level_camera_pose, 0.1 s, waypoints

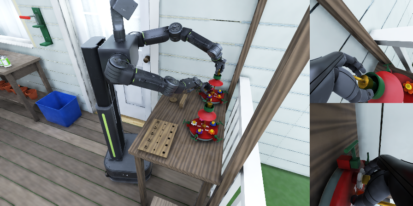R 413 725 1047, 69 70 -18, 30 -5 95, 44, tips 9 13 104, 14 69 105, 3 69 105, -10 70 102, -23 71 92. L 451 542 1030, 0 100 -1, -76 0 -64, 36, tips 13 -15 104, 20 -63 105, 6 -64 105, -8 -34 55, -18 -33 49. Base. Camera 774, 0 62 78, 100 0 0
R603681512569570482530495595044t500500500i500500500m500500500r500500500l500500500 L613635507500600499424500436036t500500500i500500500m500500500r500500500l500500500 B500500500

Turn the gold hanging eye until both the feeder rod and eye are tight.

R603683511568571481530496595046t504498500i504500501l500501500 L613636507500600500440500420036t499500500
